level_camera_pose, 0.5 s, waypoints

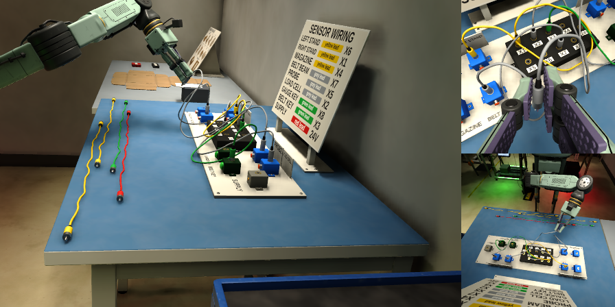R -115 217 1362, 66 72 -22, -31 0 -95, 12. Base. Camera 397, 3 32 95, 100 -9 0
R471554591566572478469500405012 B500500500

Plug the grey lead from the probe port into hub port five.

R492565586592539501501500400000
